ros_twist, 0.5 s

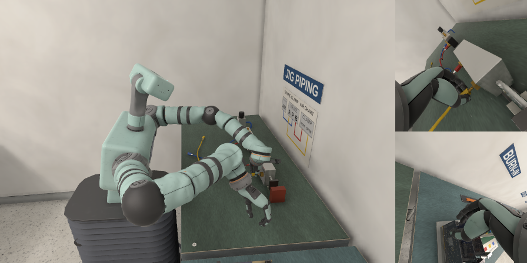R 491 -365 214, -1 0 -100, 71 -70 0, 25, tips 13 20 105, 17 58 105, 3 58 105. L 604 62 57, -1 0 -100, 4 -100 0, 10, tips 13 -27 104, 18 -49 105, 3 -50 105. Base. Camera 316 -907 781, 2 90 -44, 100 -5 -5

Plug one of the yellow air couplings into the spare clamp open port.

right_twist: {linear: {x: 0.000, y: 0.000, z: 0.000}, angular: {x: 0.00, y: 0.00, z: 0.00}}
right_gripper: {position: 0.024}
right_thumb: {thumb_x: 0.000, thumb_y: 0.000, thumb_z: 0.000}
right_index: {index_x: 0.000, index_y: 0.000, index_z: 0.000}
right_middle: {middle_x: 0.000, middle_y: 0.000, middle_z: 0.000}
left_twist: {linear: {x: 0.012, y: -0.001, z: 0.001}, angular: {x: 0.00, y: 0.00, z: 0.00}}
left_gripper: {position: 0.000}
left_thumb: {thumb_x: 0.000, thumb_y: 0.000, thumb_z: 0.000}
left_index: {index_x: 0.000, index_y: 0.000, index_z: 0.000}
left_middle: {middle_x: 0.000, middle_y: 0.000, middle_z: 0.000}
cmd_vel: {linear: {x: 0.000, y: 0.000}, angular: {z: 0.000}}
